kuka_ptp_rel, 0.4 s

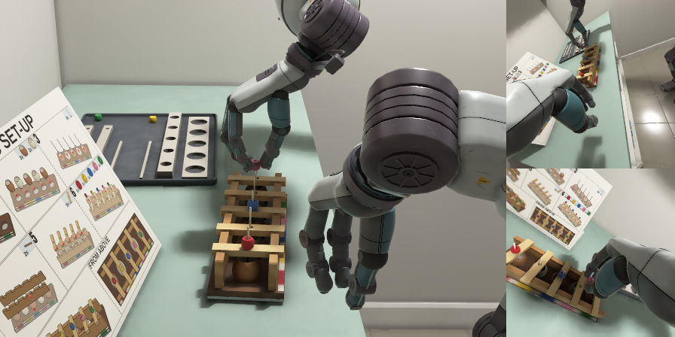R joints 84 38 -93 117 36 -91 101, 624 -73 129, 0 -1 -100, 95 -32 1, 9, tips 21 44 153, 34 72 155, 9 75 155. L joints 48 54 -32 92 94 -82 -61, 638 349 142, 0 0 -100, -15 99 0, 20, tips 21 -38 153, 30 -78 155, 6 -78 154. Torso joints 554. Base. Camera 923 974 559, -25 -89 -38, -96 26 2

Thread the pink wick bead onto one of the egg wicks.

R: PTP_REL {A1 -1.20, A2 -0.67, A3 -0.82, A4 -0.71, A5 -2.26, A6 0.09, A7 0.59}
R: GRIP(0.0)
L: PTP_REL {A1 0.00, A2 0.01, A3 0.00, A4 0.05, A5 -0.02, A6 0.01, A7 0.05}
L: GRIP(20.2)
